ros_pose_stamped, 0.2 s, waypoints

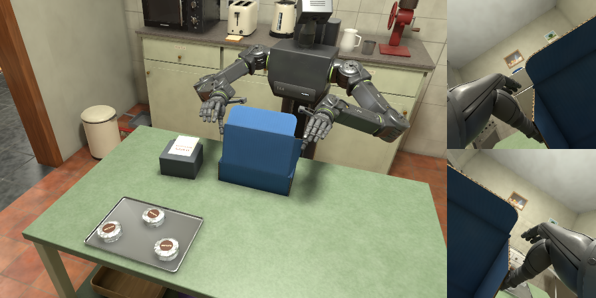R 724 -62 190, 73 34 -59, 61 7 79, 81, tips 18 -13 102, 18 87 105, 4 89 105, -10 90 103, -24 88 86. L 676 206 190, 80 -8 -60, -60 -15 -79, 81, tips 17 14 102, 18 -89 104, 3 -90 105, -10 -90 102, -24 -88 86. Base. Camera 1469 363 697, -73 -39 -57, -48 88 2
right_pose: {position: {x: 0.7235, y: -0.0622, z: 0.1898}, orientation: {x: 0.552, y: 0.702, z: 0.403, w: 0.201}}
right_gripper: {position: 0.0806}
right_thumb: {thumb_x: 0.0177, thumb_y: -0.0128, thumb_z: 0.1021}
right_index: {index_x: 0.0177, index_y: 0.0866, index_z: 0.1051}
right_middle: {middle_x: 0.0035, middle_y: 0.0895, middle_z: 0.1050}
right_ring: {ring_x: -0.0103, ring_y: 0.0900, ring_z: 0.1026}
right_little: {little_x: -0.0237, little_y: 0.0879, little_z: 0.0857}
left_pose: {position: {x: 0.6763, y: 0.2063, z: 0.1897}, orientation: {x: -0.665, y: 0.597, z: -0.362, w: 0.266}}
left_gripper: {position: 0.0806}
left_thumb: {thumb_x: 0.0166, thumb_y: 0.0137, thumb_z: 0.1023}
left_index: {index_x: 0.0177, index_y: -0.0891, index_z: 0.1042}
left_middle: {middle_x: 0.0034, middle_y: -0.0896, middle_z: 0.1052}
left_ring: {ring_x: -0.0105, ring_y: -0.0901, ring_z: 0.1021}
left_little: {little_x: -0.0236, little_y: -0.0880, little_z: 0.0857}
base: {forward: 0.0000, left: 0.0000, turn_left: 0.000}

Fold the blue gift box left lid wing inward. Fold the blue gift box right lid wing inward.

right_pose: {position: {x: 0.7160, y: -0.0440, z: 0.1899}, orientation: {x: 0.495, y: 0.768, z: 0.374, w: 0.160}}
right_thumb: {thumb_x: 0.0209, thumb_y: -0.0136, thumb_z: 0.1016}
right_index: {index_x: 0.0178, index_y: 0.0886, index_z: 0.1048}
right_middle: {middle_x: 0.0036, middle_y: 0.0899, middle_z: 0.1057}
right_ring: {ring_x: -0.0103, ring_y: 0.0901, ring_z: 0.1025}
right_little: {little_x: -0.0238, little_y: 0.0880, little_z: 0.0859}
left_pose: {position: {x: 0.6770, y: 0.1863, z: 0.1897}, orientation: {x: -0.623, y: 0.668, z: -0.341, w: 0.222}}
left_thumb: {thumb_x: 0.0181, thumb_y: 0.0134, thumb_z: 0.1024}
left_index: {index_x: 0.0178, index_y: -0.0890, index_z: 0.1043}
left_middle: {middle_x: 0.0033, middle_y: -0.0895, middle_z: 0.1053}
left_ring: {ring_x: -0.0106, ring_y: -0.0901, ring_z: 0.1021}
left_little: {little_x: -0.0236, little_y: -0.0879, little_z: 0.0857}
base: {forward: 0.0000, left: 0.0002, turn_left: 0.000}
